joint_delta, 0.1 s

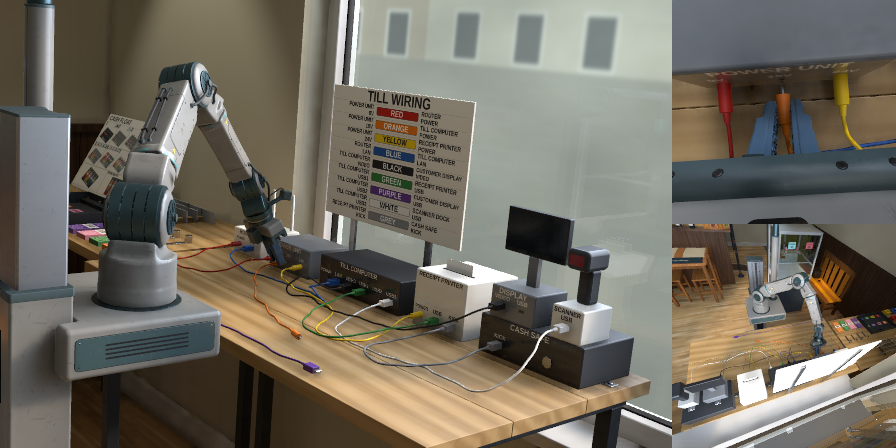R joints -50 50 -19 92 -11 18 49, 614 343 858, 48 1 -88, 3 -100 0, 12. Torso joints 521. Base. Camera -694 -1531 1410, 61 77 -19, 79 -61 7

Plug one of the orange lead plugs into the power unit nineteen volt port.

R505505503491501503497488 B500500500
